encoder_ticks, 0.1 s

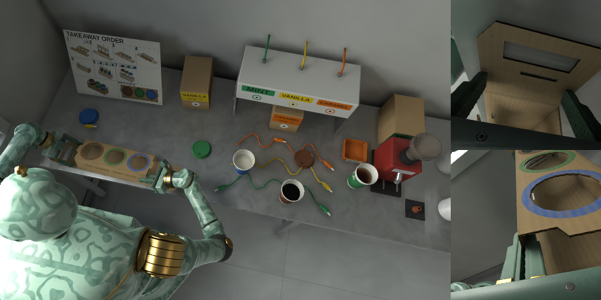R joints 14 29 -39 103 -103 66 -76, 327 -8 60, -8 94 -33, 95 -3 -31, 2. L joints 10 48 -11 94 109 -103 -50, 385 332 18, -1 -50 -87, 100 -3 0, 94. Torso joints 371. Base. Camera 45 -398 1277, 37 6 -93, 20 -98 1
2202,2384,1599,3217,871,2803,1180,2,2166,2589,1923,3120,3293,878,1476,94,371,0,0,2048

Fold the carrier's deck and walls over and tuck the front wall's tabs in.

2180,2384,1602,3221,863,2737,1051,0,2166,2583,1919,3113,3282,877,1471,94,370,0,0,2048
